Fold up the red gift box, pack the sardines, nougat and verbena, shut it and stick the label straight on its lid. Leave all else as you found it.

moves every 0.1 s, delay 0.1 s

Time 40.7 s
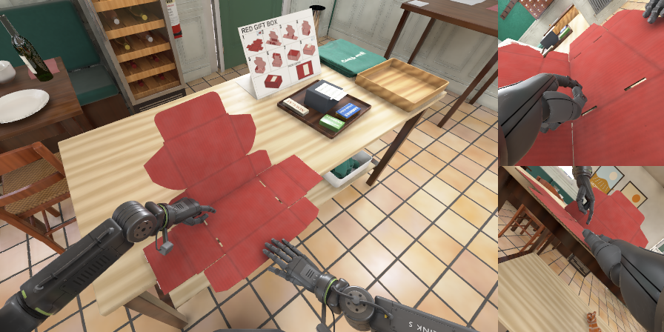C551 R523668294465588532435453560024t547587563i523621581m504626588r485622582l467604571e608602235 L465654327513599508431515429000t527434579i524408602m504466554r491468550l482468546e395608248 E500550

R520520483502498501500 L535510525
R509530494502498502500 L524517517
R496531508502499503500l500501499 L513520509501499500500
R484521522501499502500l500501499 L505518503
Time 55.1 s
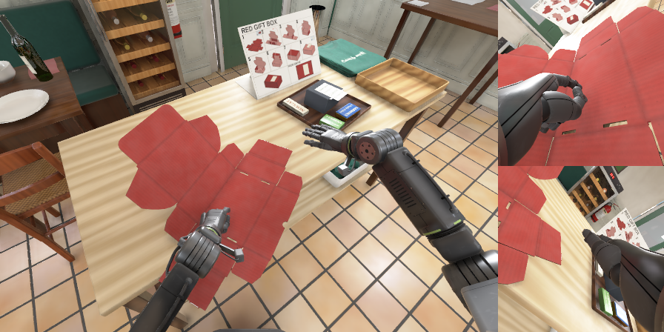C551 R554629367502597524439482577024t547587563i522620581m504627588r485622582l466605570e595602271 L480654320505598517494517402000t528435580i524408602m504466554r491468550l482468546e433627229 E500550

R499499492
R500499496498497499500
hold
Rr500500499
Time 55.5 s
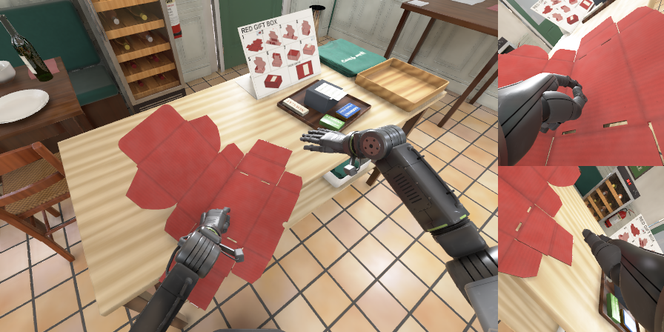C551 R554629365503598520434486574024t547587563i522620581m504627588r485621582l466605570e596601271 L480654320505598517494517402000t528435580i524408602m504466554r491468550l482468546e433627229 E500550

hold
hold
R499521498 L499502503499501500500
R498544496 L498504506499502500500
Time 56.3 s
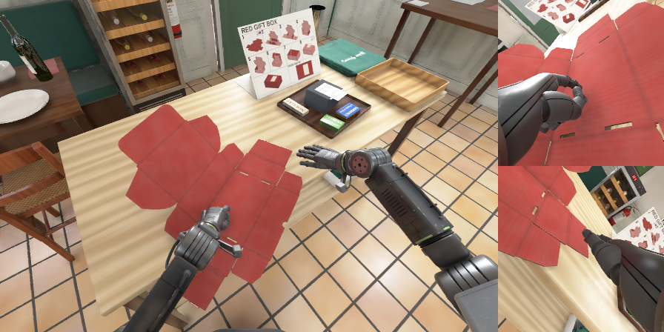C551 R554649364502598520434486574024t547587563i522620581m504627588r485622582l466605570e592605269 L480656323505599515491515402000t528435580i524408602m504466554r491468550l482468546e432627232 E500550

R498546495 L498509504499501500500
R498534495 L499508502
R497520491 L499506500
R496510486 L500503500
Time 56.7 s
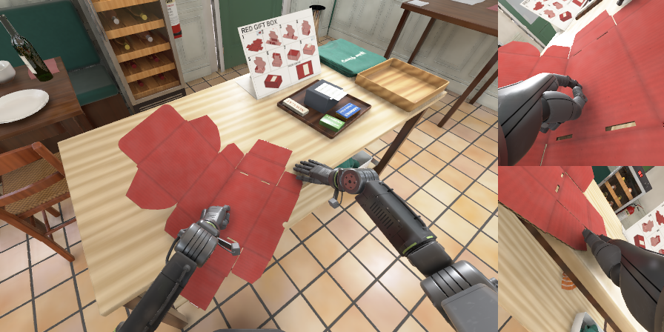C551 R554664363502598520434486574024t547587563i522620581m504627588r485621582l466605570e588609268 L479659325505599514489514402000t528435580i524408602m504466554r491468550l482468546e431627234 E500550

R500504481m500501498
R505502477m501500499
R509501476m502497503
R511501475m502499500
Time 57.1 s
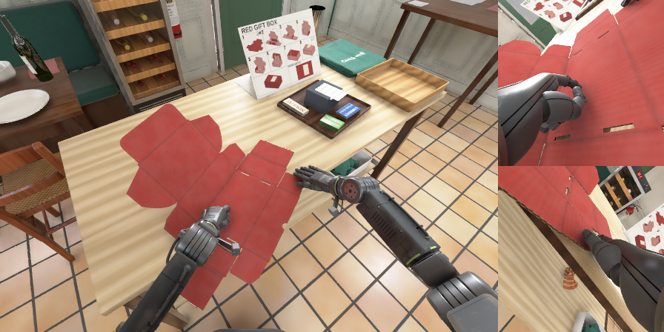C550 R554665358502598521435485574026t547587563i521621580m502629585r485621582l466605570e589611264 L479659325505599514489515402000t528435580i524407602m504466554r491468550l482468546e431627234 E500550

R511501474500500499500i503499502m502496503r500500499
R511501473m502496503
R510501473499501499500m502500498 L499501499
R510501473i503499501m502500497 Li500502501
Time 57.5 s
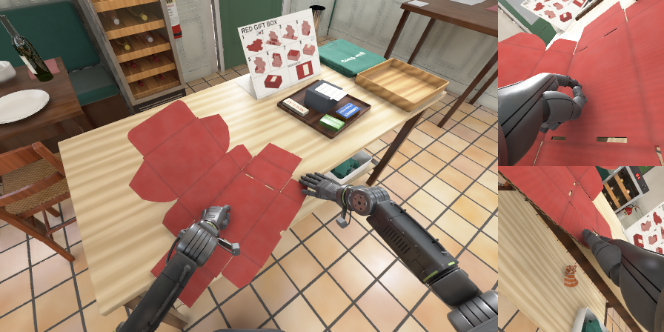C550 R557665350502597522435484574025t547587563i521622581m503628587r485621582l466605570e594610256 L479659325505599514489515402000t528435580i524407602m504466554r491468550l482468546e431627235 E500550

R509502473i503499501
R507501473i503498501
R506500473m501501497
R505499472i503499501m499501500
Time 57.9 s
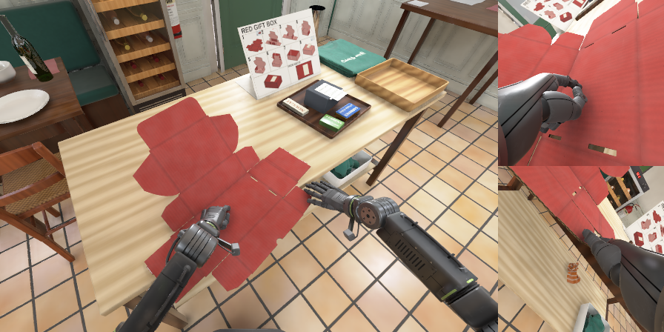C550 R560665342503598521436485575024t547587563i522620582m505628584r485621581l466605570e599609249 L479659325505599514489515402000t528435580i524408602m504466554r491468550l482468546e431627234 E500550

R505499472i503500499m499502500
R504499474500500500500i502501498
R502499481i502501497m499499503
Ri501501496
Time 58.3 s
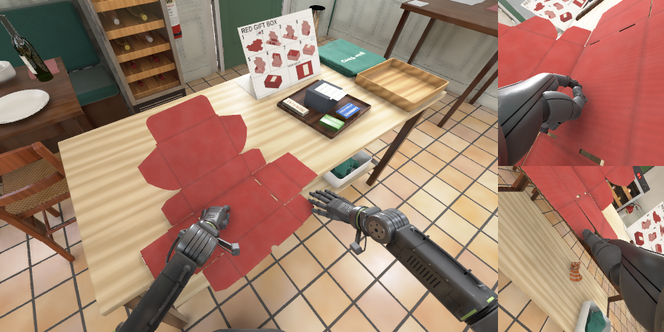C550 R562665332503598521436485575025t547587563i523618585m504631583r485621581l466605570e603607240 L479659325505599514489515402000t528435580i524407602m504466554r491468550l482468546e431627235 E500550

Ri501502496
Ri501502495m500499501 Li500502501
Ri501501496
Ri501502496
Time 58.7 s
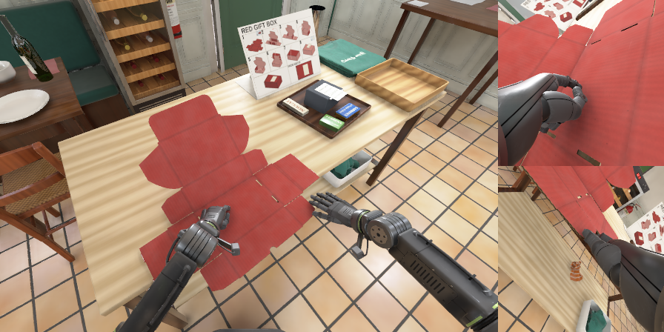C550 R562666331503598521436486575024t547587563i523619581m503629586r485621581l466605570e603606239 L479659325505599514489515402000t528435580i524407602m504466554r491468550l482468546e431627235 E500550

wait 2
Ri502501499
Ri502501500 Li500502500
R499499495
R500499490i502501501
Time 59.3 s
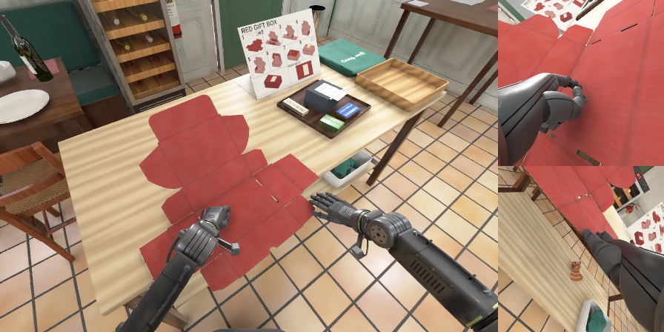C550 R562666331503598521436486575025t547587563i522621579m503629586r485621581l466605570e603606239 L479659325505599514489515402000t528435580i524407602m504466554r491468550l482468546e431627235 E500550

R501498488500500500500 L499501499499501500500
R504497490 Li500503501
R503495494499500501500 L496499499500506500500
R500492497499499503500i502500501 L491496500500513500500i501502501
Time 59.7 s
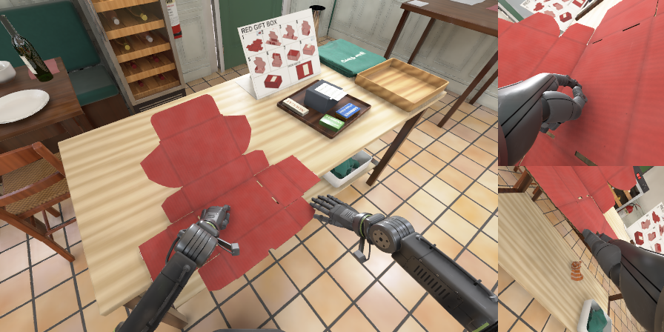C550 R562665328503598521436486576026t547587563i523621580m503629586r485621581l466605570e604605237 L479659325506599514489515402000t528435580i524408601m504466554r491468550l482468546e431627235 E500550

R496490498498498505500 L486494500500520500500
R493488498498497505500i499499502 L483491500501524500500i501502501
R491488498498497506500i498499501 L482490500501525500500i500499500
R490488497498497506500i498500499 L483489500501526499500
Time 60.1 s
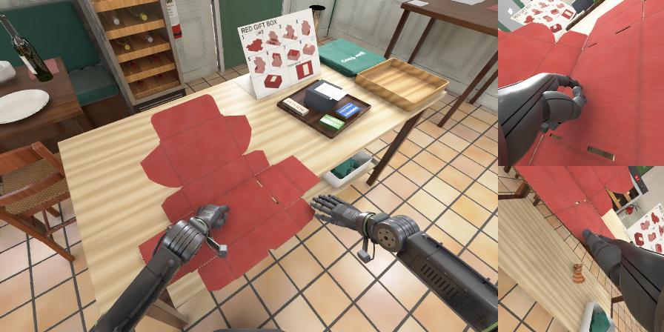C551 R562663328498598519436484575026t547587563i525621580m503629586r485621581l466605570e607603237 L476658325508599513472515405000t528435580i525410602m504466554r491468550l482468546e420624238 E500550

R490488498498498506500 L483490500501526499500
R490488498498498506500i500501499 L483490500501526499500
R484489498499498506500i500502498 L479490497501523499500
R475491497499498505500i500501498 L474491493501519498500
